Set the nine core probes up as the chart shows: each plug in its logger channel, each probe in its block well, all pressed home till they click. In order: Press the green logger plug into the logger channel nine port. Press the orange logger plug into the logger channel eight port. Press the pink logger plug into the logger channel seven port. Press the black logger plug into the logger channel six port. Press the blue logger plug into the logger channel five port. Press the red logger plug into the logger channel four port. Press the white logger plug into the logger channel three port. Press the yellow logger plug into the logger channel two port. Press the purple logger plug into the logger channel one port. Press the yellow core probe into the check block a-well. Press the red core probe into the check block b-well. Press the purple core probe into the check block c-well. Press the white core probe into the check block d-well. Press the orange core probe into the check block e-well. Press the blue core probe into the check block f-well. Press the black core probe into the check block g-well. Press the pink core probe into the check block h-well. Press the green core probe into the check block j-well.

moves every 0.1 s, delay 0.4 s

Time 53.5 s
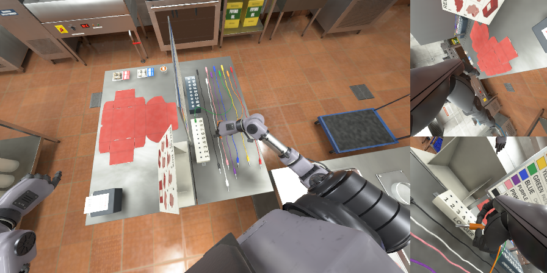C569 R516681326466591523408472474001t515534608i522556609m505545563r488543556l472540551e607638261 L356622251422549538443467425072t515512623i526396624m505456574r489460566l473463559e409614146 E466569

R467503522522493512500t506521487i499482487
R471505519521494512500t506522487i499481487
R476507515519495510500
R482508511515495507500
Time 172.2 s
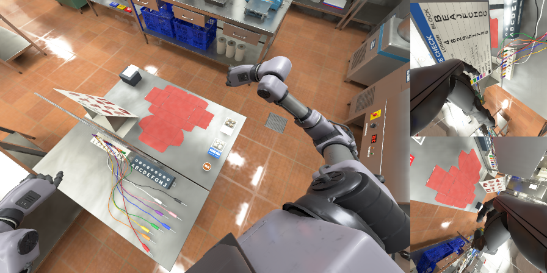C568 R536623376491550586410533472008t515530608i522563609m505543574r489540566l473538560e616616290 L358623255423549540441467426072t515512623i526396624m505456574r489460566l473463559e409616149 E466569

R500510500e502512502 L500509500e497511499
L500505500
L500501500
hold
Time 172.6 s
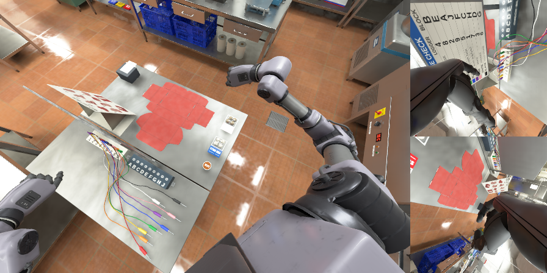C569 R536626377492550586410533472008t515530608i522563609m505543574r489540566l473538560e616618291 L358626256423549540441467426072t515512623i526396624m505456574r489460566l473463559e408617150 E466569

hold
hold
R496507495498499501500 L501505499500500498500t500499500i499505501
R491514489495498503500 L502510497499499496500t500496501i499509501
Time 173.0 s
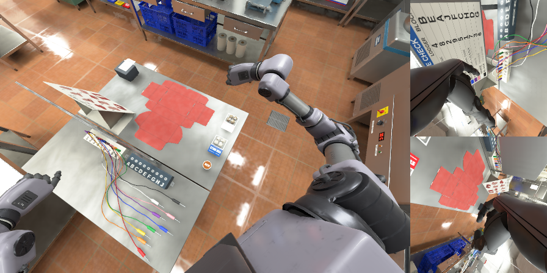C569 R537622375490550586410533471008t515530608i522563609m505543574r489540566l473538560e618615291 L360622252422549539442467426072t515512623i526396624m505456574r489460566l473463559e411614146 E466569

R485522481492497505500 L503518494497498493500t500492501i499511501
R480528474489497507500 L505528492496498490500t500490501i499511499
R475535465486495509500 L508538488495497485500t500489500i499511494
R471538457484494510500 L510544483495495482500t500490497i499511490
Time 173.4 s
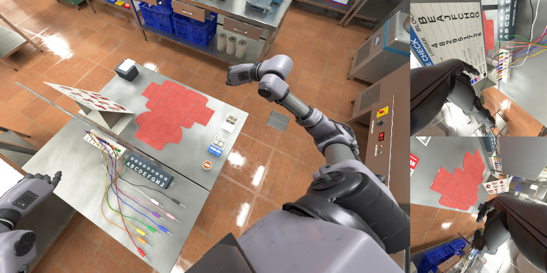C569 R537623375490550586410533471008t515530608i522563609m505543574r489540566l473538560e618616290 L360623252422550539442468426071t515512623i526396624m505456574r489460566l473463559e411614146 E466569

R469536454483494511500 L513546481494494481500t500489492i499510487
R468534450482494512500 L515547479493494480500t500489488i499509490
R469529450482494512500 L517543478493494480500t500490487i499509494
R468526447481493513500 L519544476493493480500t500490491i499509498
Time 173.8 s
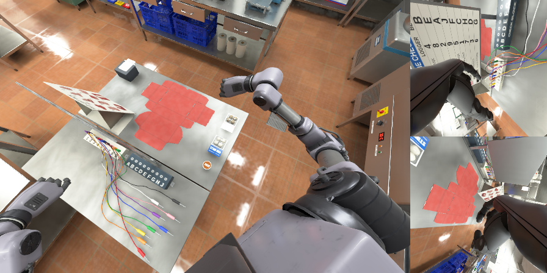C569 R529634365482560578409521463008t515530608i522563609m505543574r489540566l473538560e614624284 L362633249428561535440472425055t515503624i524410625m505456574r489460566l473463559e413616144 E466569

R468522446481494514500 L520541475493493480500t500490496i499510500
R469518445481494515500 L521539474493493480500t500490499i499505500
R469513443481494517500 L522537472493492480500t500490500i499505500
R469509443481495518500 L524536471492491479500t501496498i500505497m500500499r500500499
